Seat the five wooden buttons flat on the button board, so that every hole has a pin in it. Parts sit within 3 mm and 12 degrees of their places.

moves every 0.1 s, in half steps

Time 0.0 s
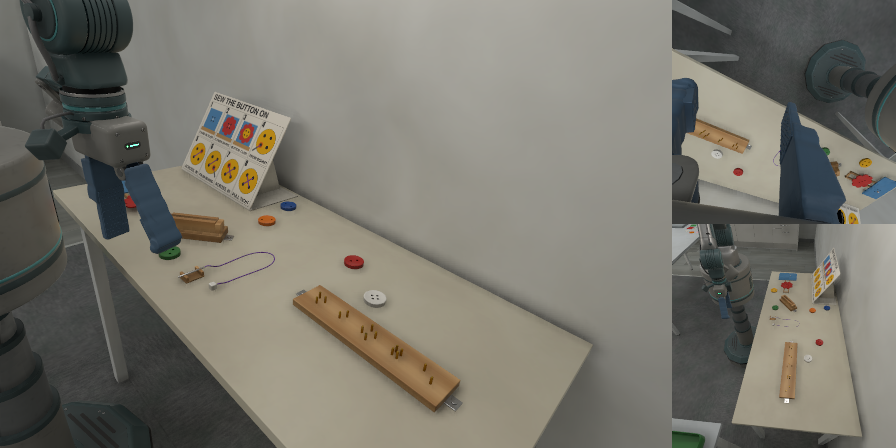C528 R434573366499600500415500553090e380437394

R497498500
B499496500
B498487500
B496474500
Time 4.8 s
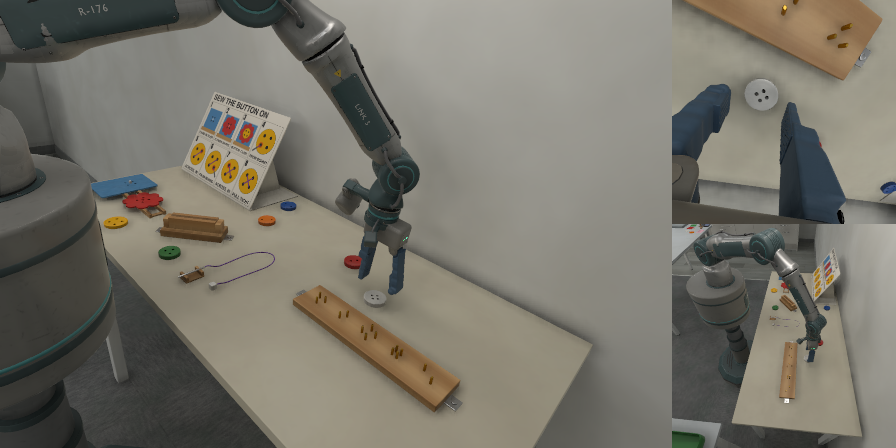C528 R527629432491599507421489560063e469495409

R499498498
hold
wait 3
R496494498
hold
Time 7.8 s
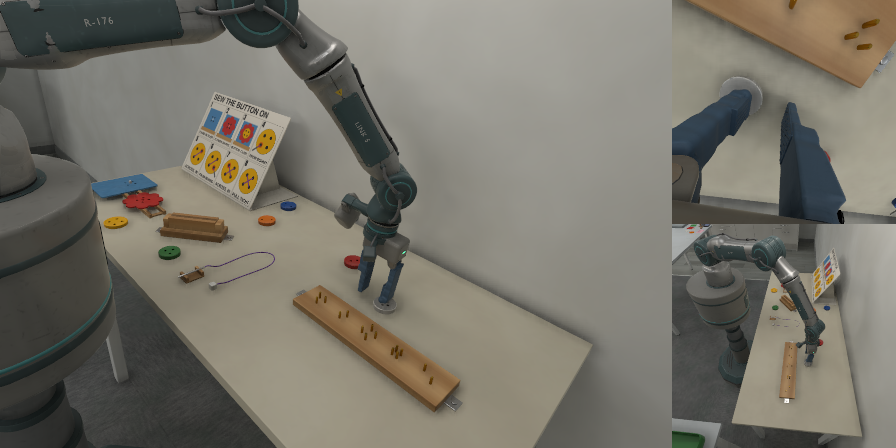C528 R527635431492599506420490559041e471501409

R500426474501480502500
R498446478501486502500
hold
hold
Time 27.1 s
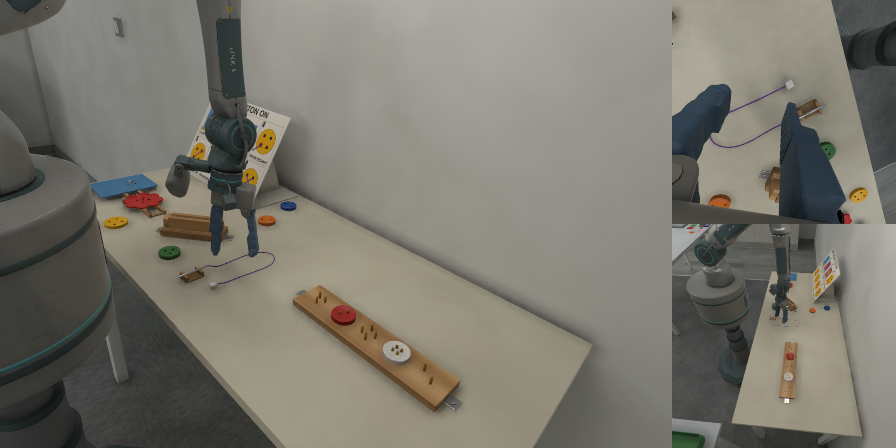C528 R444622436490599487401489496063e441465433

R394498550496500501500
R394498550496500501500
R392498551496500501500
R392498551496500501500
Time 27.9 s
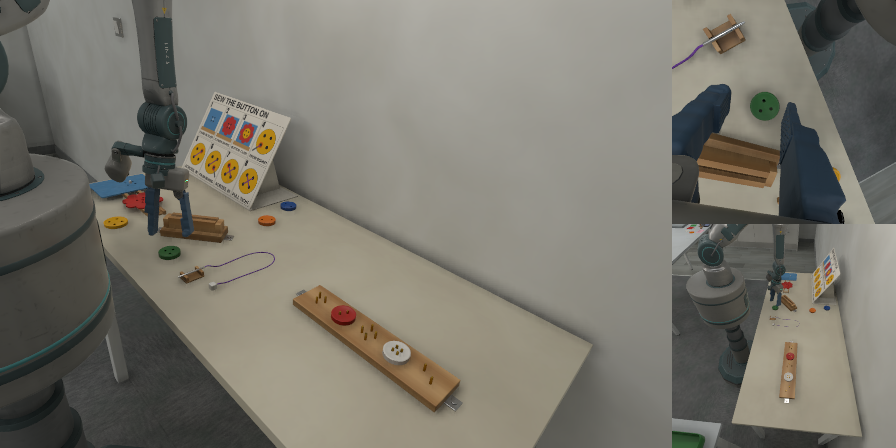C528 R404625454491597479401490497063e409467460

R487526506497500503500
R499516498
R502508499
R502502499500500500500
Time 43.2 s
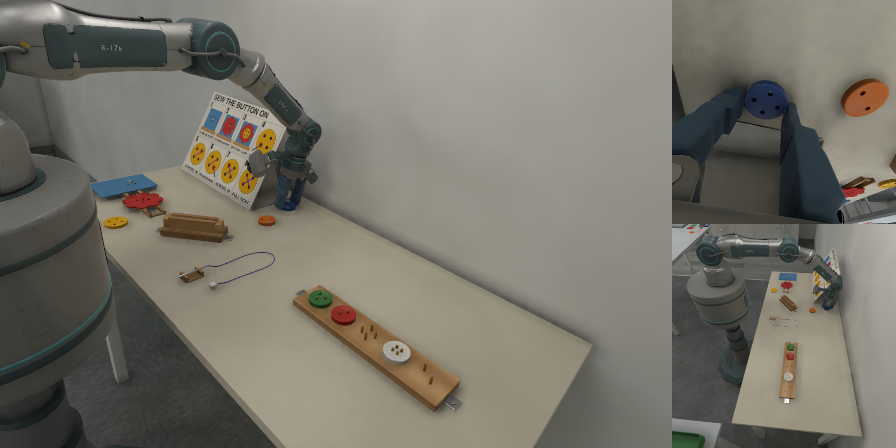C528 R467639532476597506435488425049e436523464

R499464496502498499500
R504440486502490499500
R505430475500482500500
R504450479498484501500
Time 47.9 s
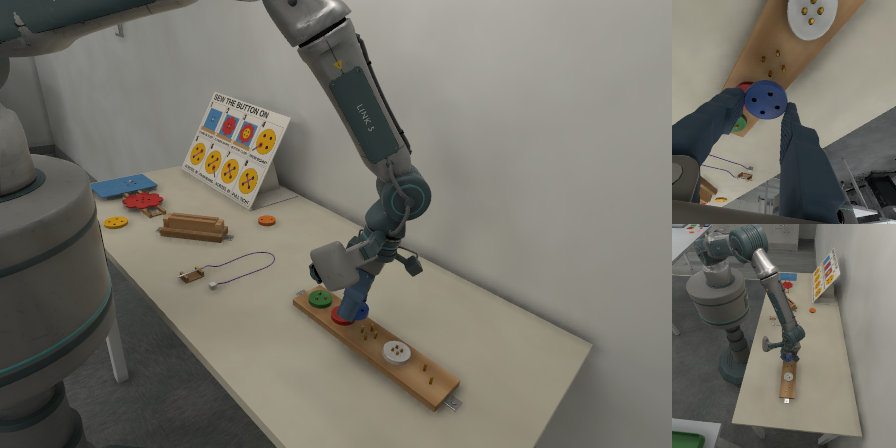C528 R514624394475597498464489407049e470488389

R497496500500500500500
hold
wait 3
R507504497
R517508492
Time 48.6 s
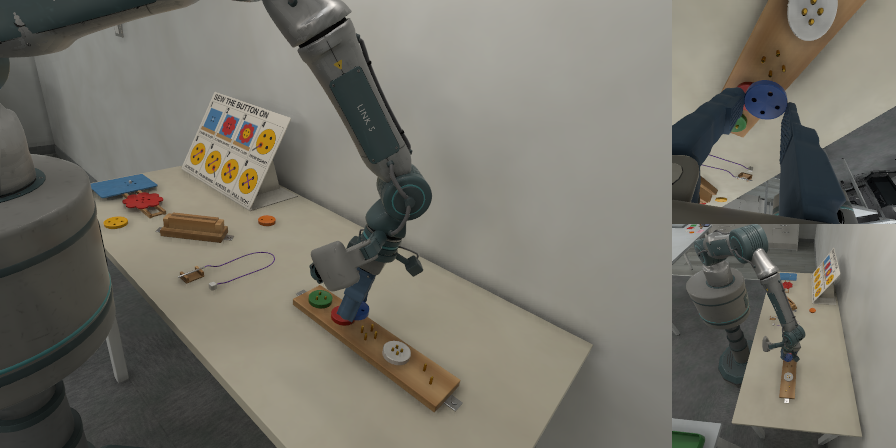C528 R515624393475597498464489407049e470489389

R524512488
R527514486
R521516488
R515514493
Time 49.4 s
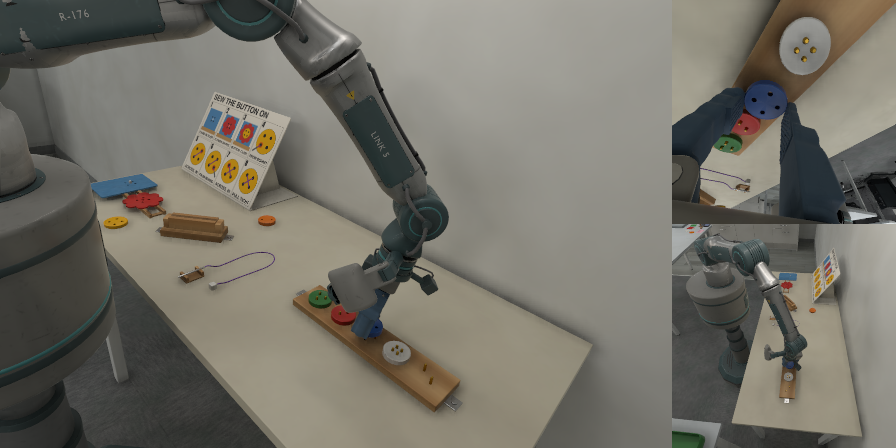C528 R522631391475597498464489407049e474498388

R499512498
R497514500
R497510500
R497508500
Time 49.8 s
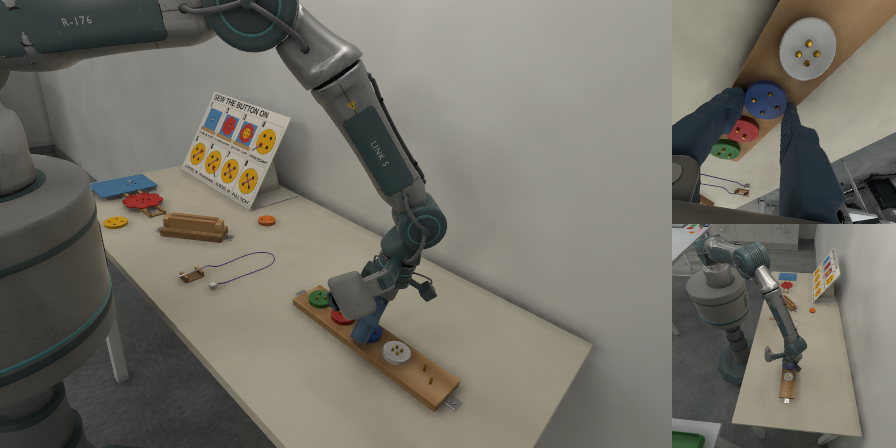C528 R522634391475597498464489407049e474501388

hold
hold
R496498498500500500514
R496496498500500500508
R496492498
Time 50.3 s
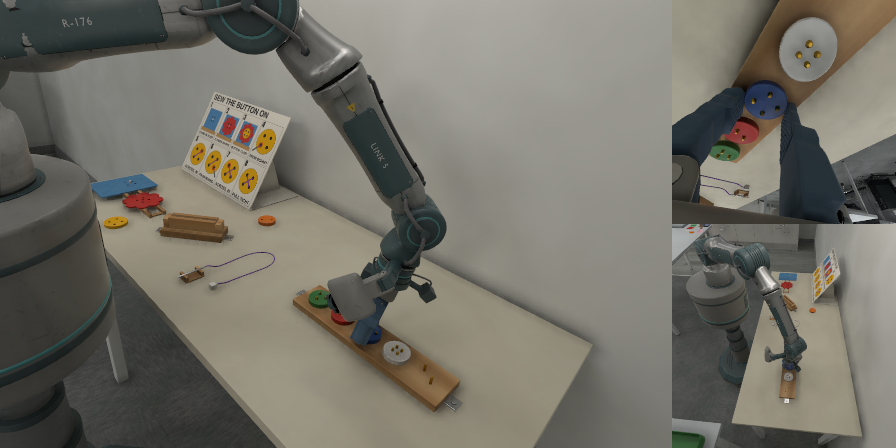C528 R522635391475597498464489407049e474501388

R496486498
R496474498
R495460504500500500507
R483448529499496498500
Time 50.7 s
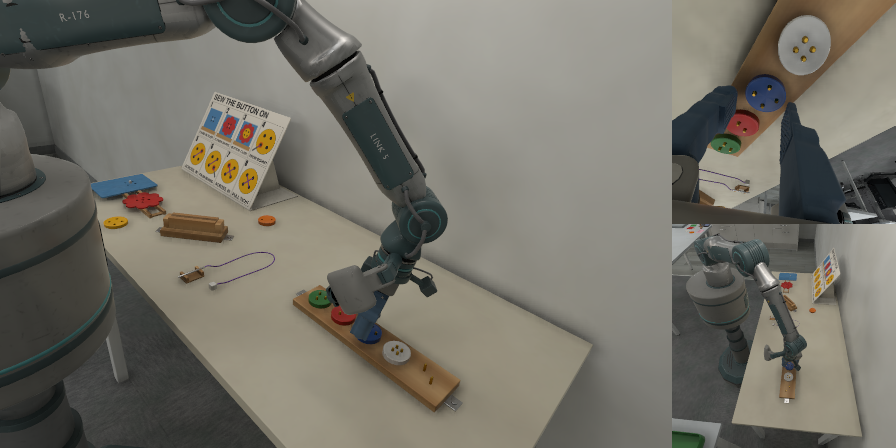C528 R521630391475597498464489407057e473497388

R467446560499492496500
R455464585499488496500
R449486593499486496500
R447502597497486497500
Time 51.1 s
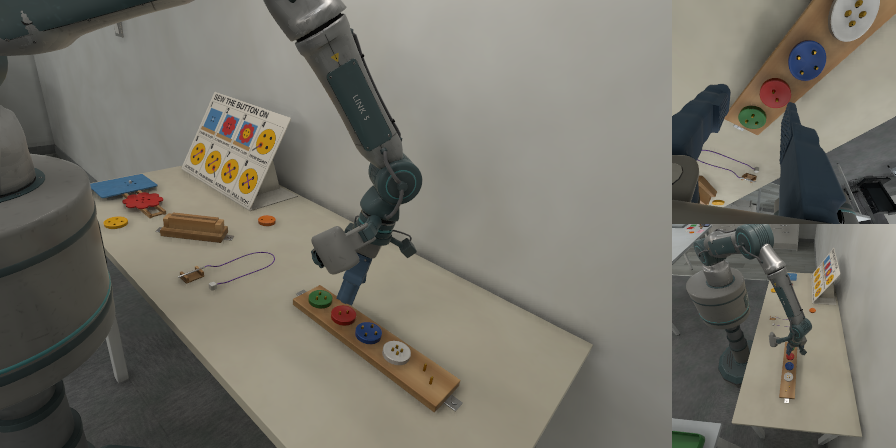C528 R513623406478597495471489405064e468486399

R447502597499486496500
R446504598499486496500
R446502598499486496500
R447504600499486496500
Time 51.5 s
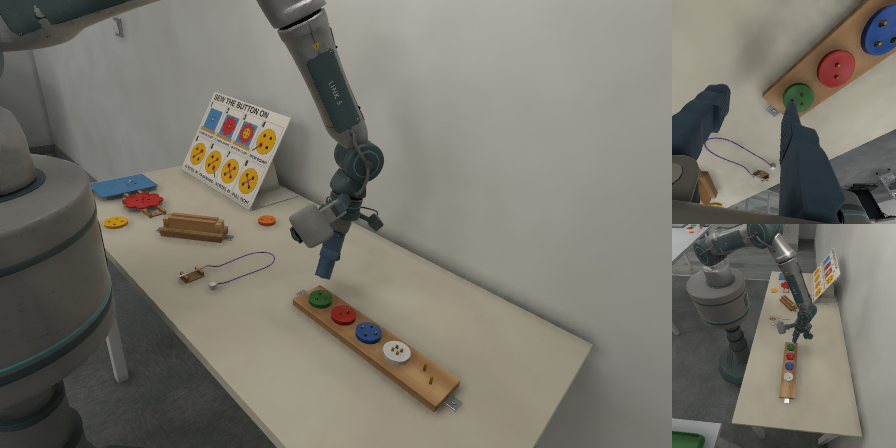C528 R502624427482598491481488403064e463483414

R447504597502486496500
R447504597502486496500
R447504597502486496500
R447504600501486494500
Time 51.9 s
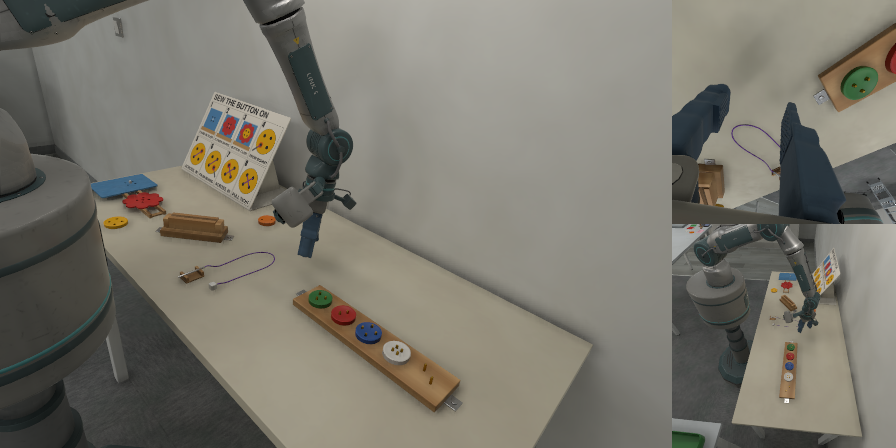C528 R491626448487599490491488401064e455482429

R446504598501486494500
R446504598501486494500
R447504597502486496500
R447504597502486496500
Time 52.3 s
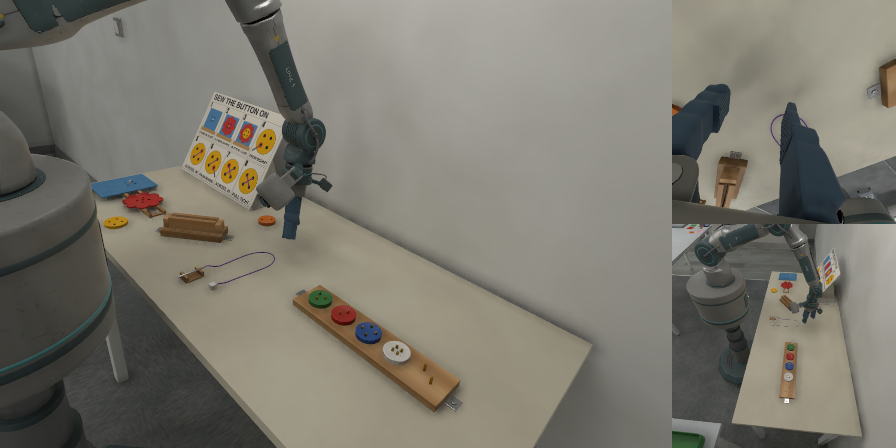C528 R480627469492599488501488401064e446483443

R447504597502486496500
R446502598502486496500
R447502597501486494500
R454504583501486494500
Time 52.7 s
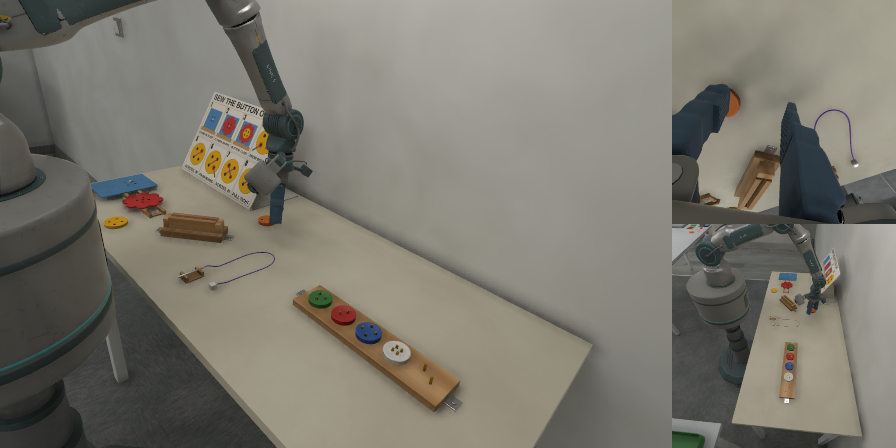C528 R469629490497599487511488401064e436487455

R463502569503486495500
R475500546503486495500
R484500528502486496500
R491500515
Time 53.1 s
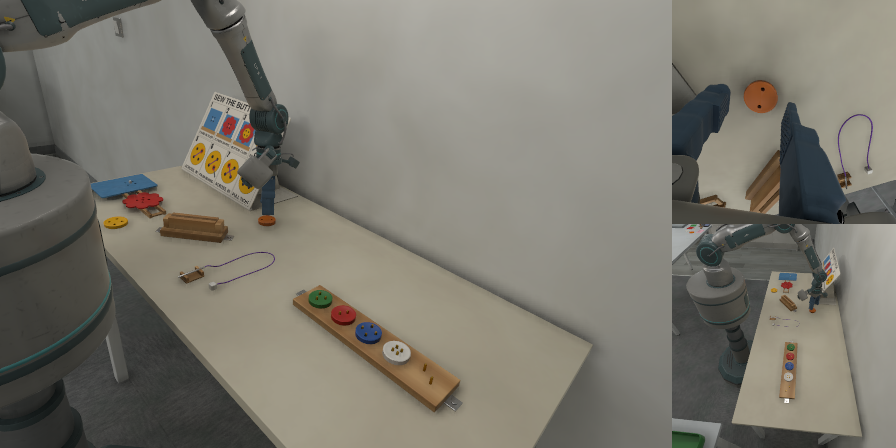C528 R463629501502599488521488403064e430489461

R497498505502496499500
hold
R499496498
hold
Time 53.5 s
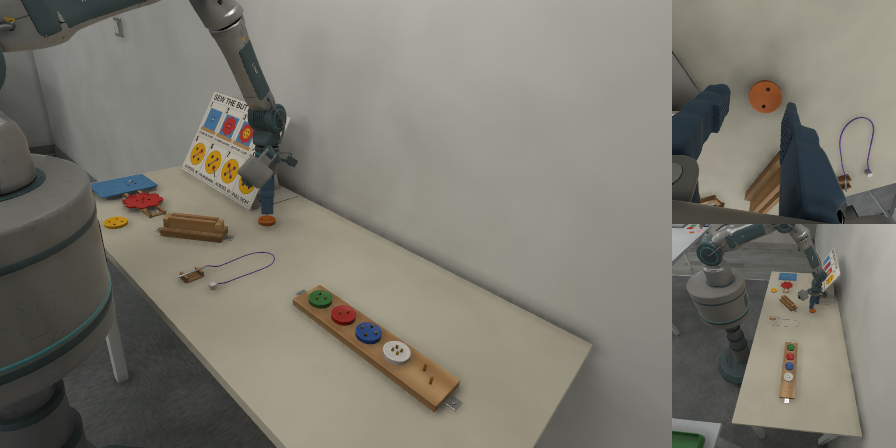C528 R462629502502599489522488403064e429489461

hold
hold
hold
R500498497
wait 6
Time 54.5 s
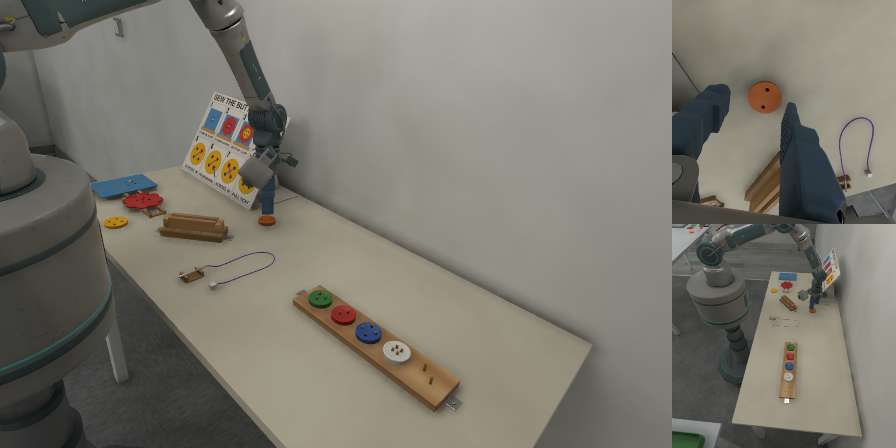C528 R463630502502599489522488403064e429489461

R497516497
R497536497
R499544496
R499536498
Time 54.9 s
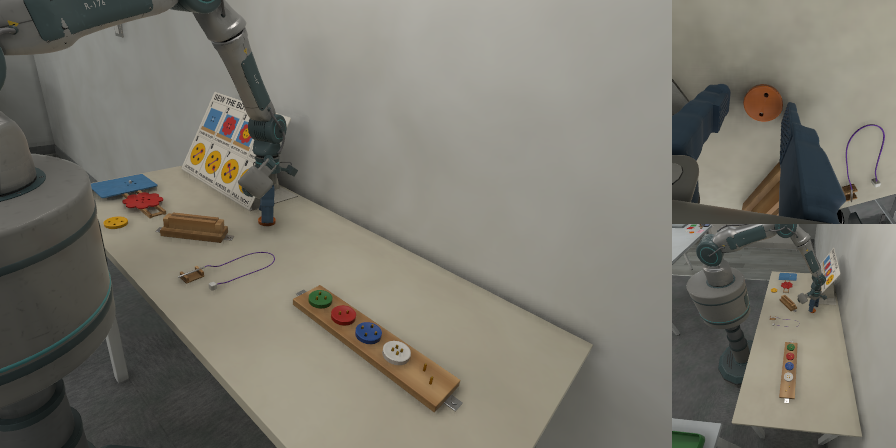C528 R463637501502599489522488403064e430494463

R499522498
R499510498502500499477
hold
R497498500
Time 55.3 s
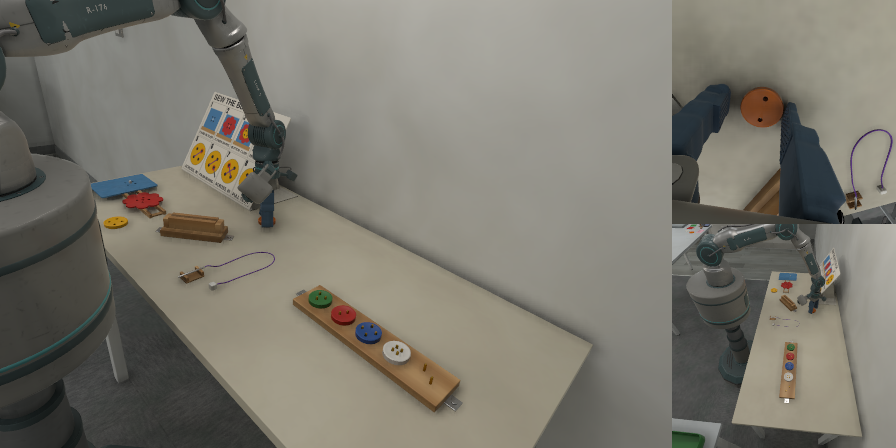C528 R463639501503599489522489403058e431497463

hold
hold
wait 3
R499494498
R499482498
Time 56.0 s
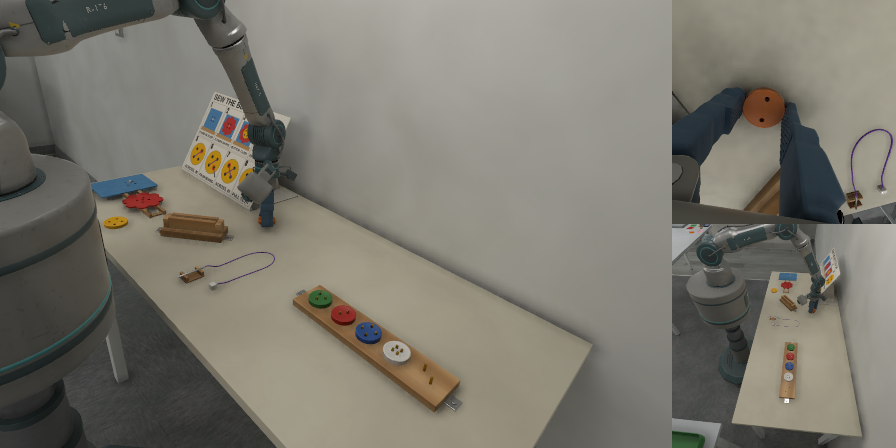C528 R462639501503599489522489403049e431497463

R500464497500502500500
R506442488500512500500
R511432478498520501500
R511450481498514501500
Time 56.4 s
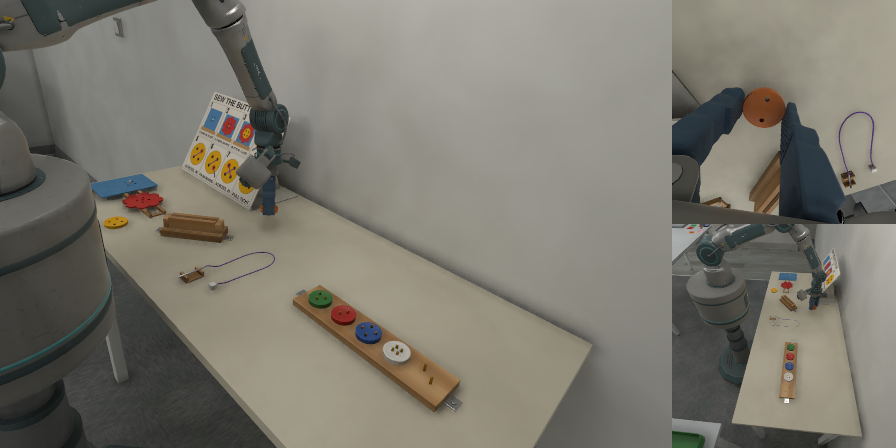C528 R464627499502599489513489401049e430488460

hold
R499498498500502500500
hold
hold
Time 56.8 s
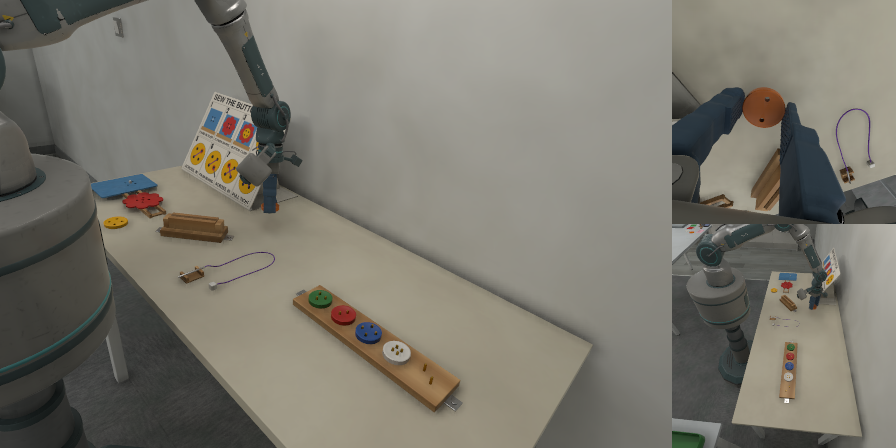C528 R464627499501599489512489401049e431486459

R511496478500508500500
R524496457500516500500
R541496430500524500500
R553496416500528500500
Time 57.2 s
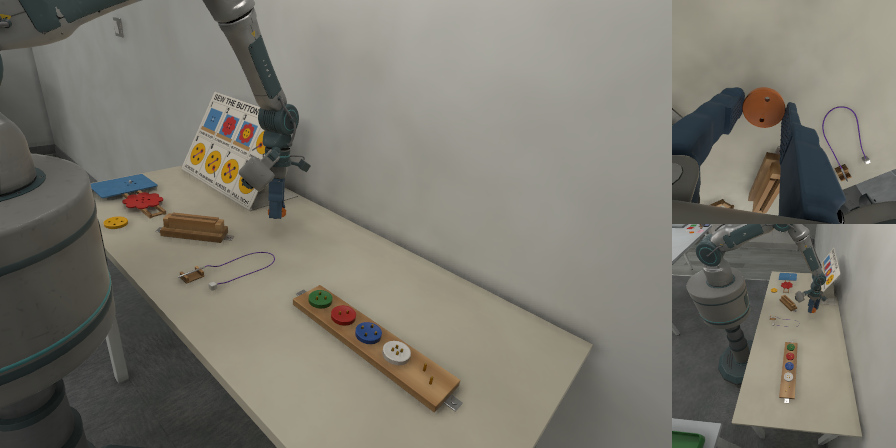C528 R471627488500599489499489401049e435485455

R557496408500528500500
R558496407500528500500
R557496405499528498500
R555496406499530498500
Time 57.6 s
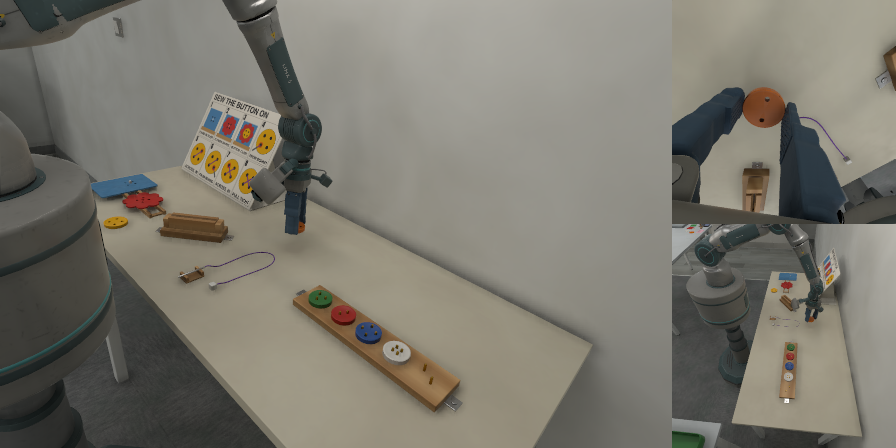C528 R484626469497599490478489403049e445482443

R555494406499530498500
R557494408497528500500
R557496408498528501500
R557496408500528500500
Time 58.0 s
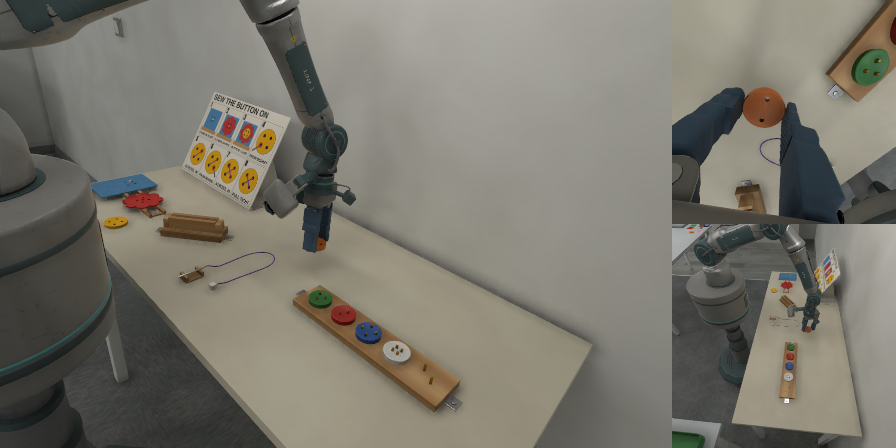C528 R497626449494599490458489410049e454482431

R555496406499528498500
R554494408499530498500
R555496409499530498500
R557494408499528498500
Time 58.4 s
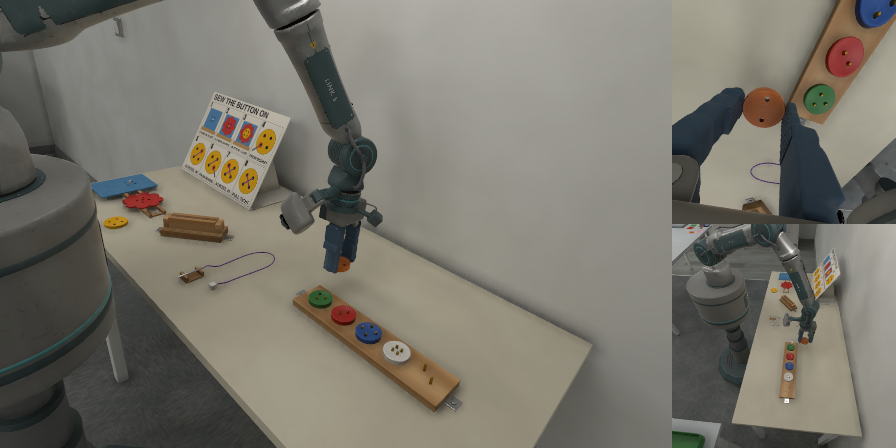C528 R509626430492599491439489422049e462483417

R557496408499528498500
R557494408499528498500
R555496406499528498500
R555494406499530498500
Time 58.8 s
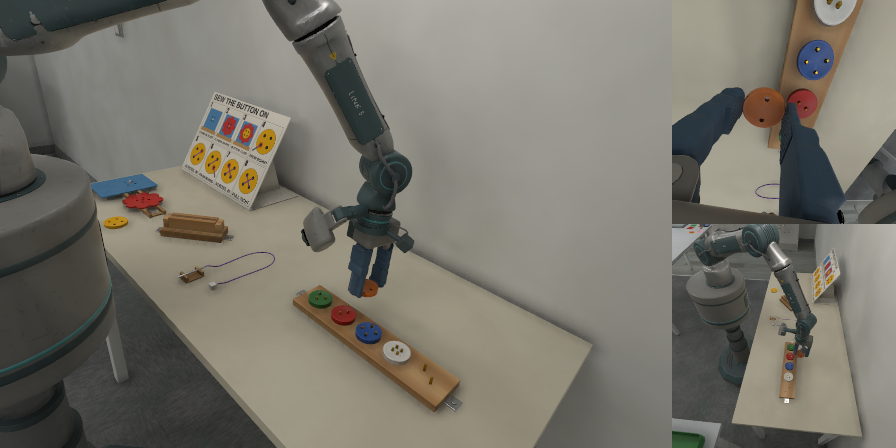C528 R522625410491599493424489436049e468487403

R557494408499530498500
R555496409500528500500
R555496412500528500500
R550496416499528498500
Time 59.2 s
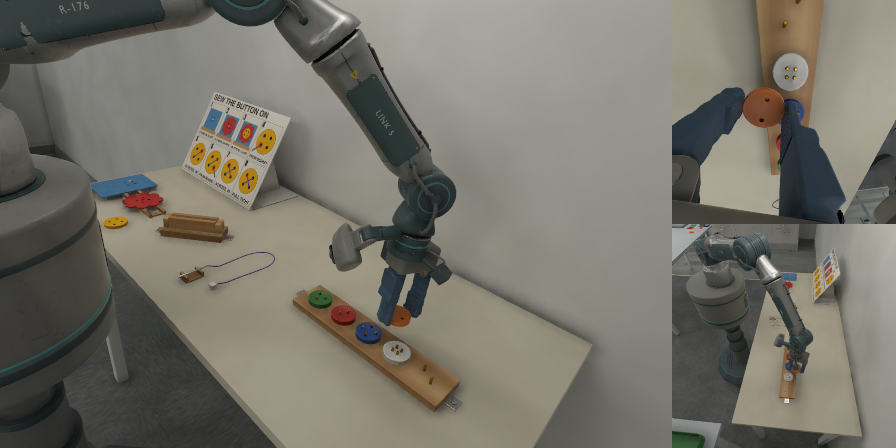C528 R535625392489599495412488454049e472494391

R543494429499528498500
R531496446499528498500
R521496465499530498500
R512496477499528498500
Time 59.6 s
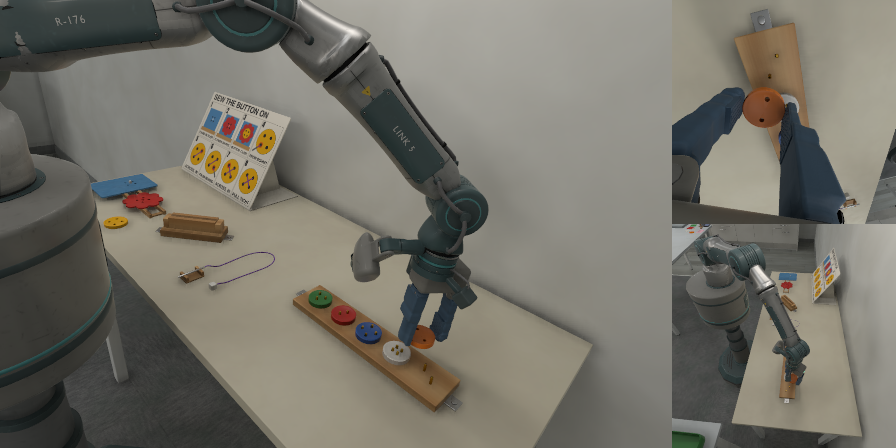C528 R542624381488599497404488474049e474501383

R506496488500518497500
hold
R499496498500502500500
hold
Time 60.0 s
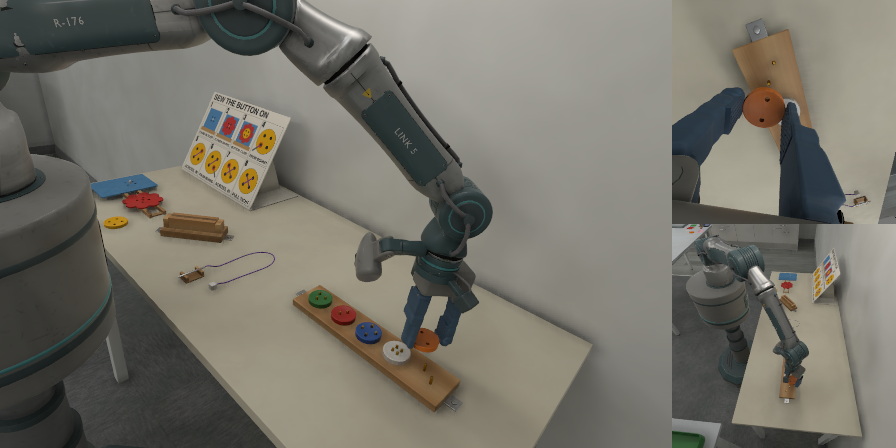C528 R542624380489599498403488480049e474501382

hold
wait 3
R494496499
hold
R496496501
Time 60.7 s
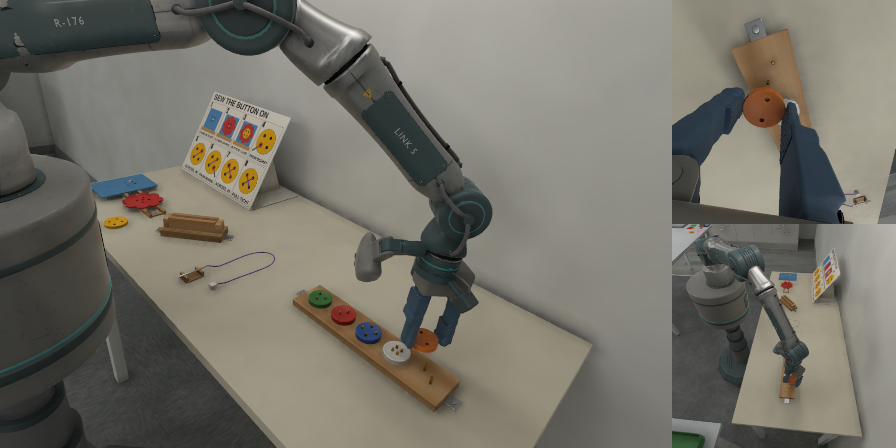C528 R542624380489599498403488480049e474501382

hold
R497496500
hold
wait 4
R500502487
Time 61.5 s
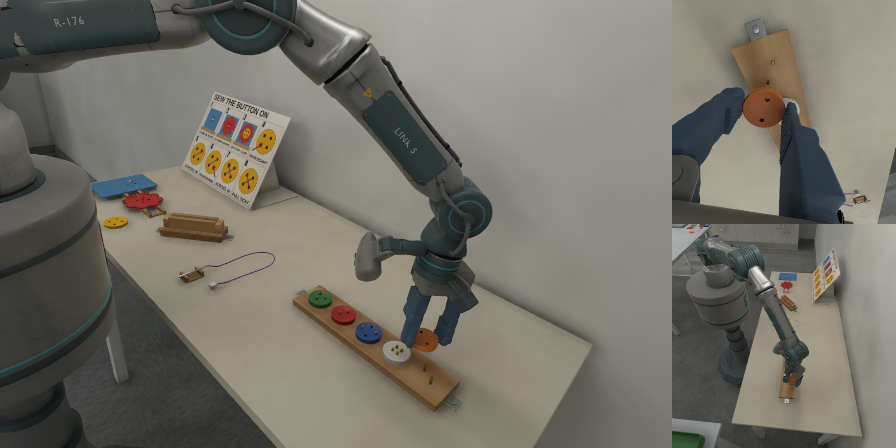C528 R542624380489599498403488480049e474501382

R503508475
R504514466
R505514465
R505516471
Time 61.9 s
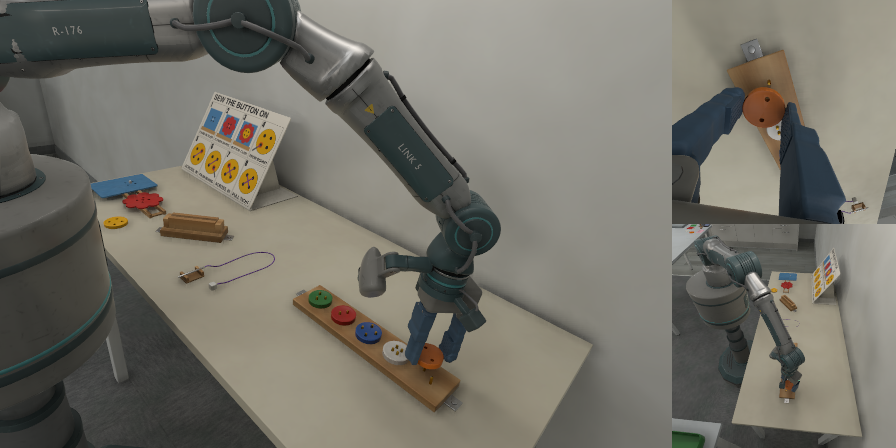C528 R544628373488599498403488480049e475505378

R501516479
R498514488
R497512497
R498510501
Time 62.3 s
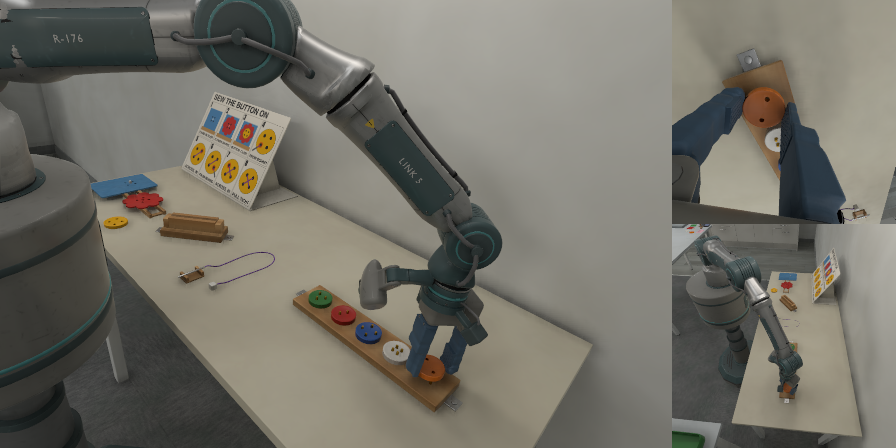C528 R544631371488599498403488480049e476509376

R498512501
R497512500
R496514498
R497510500
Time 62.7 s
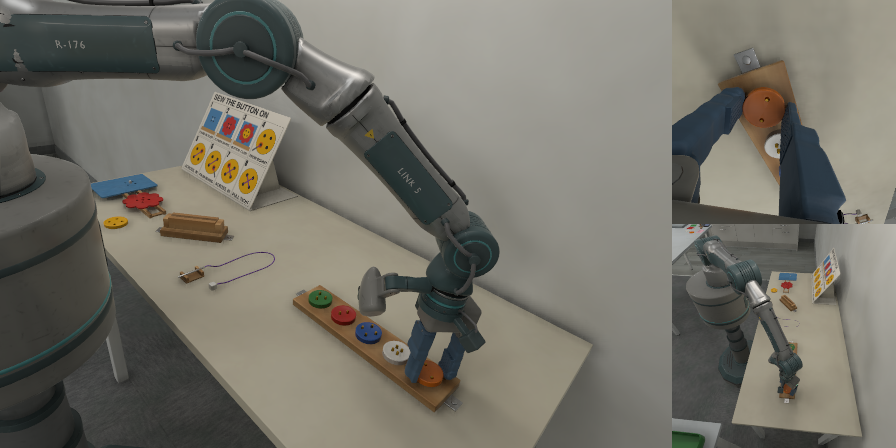C528 R544635371488599498403488480049e476512376

R497506500
hold
hold
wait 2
R494498499500500500514
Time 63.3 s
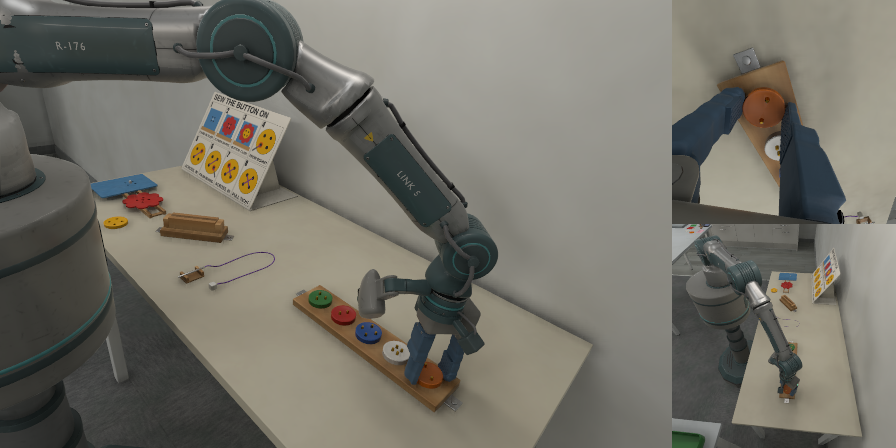C528 R544636371489599498403489480049e476513376

R494496499500500500508
R494492499
R496486498
R496474498500500500506
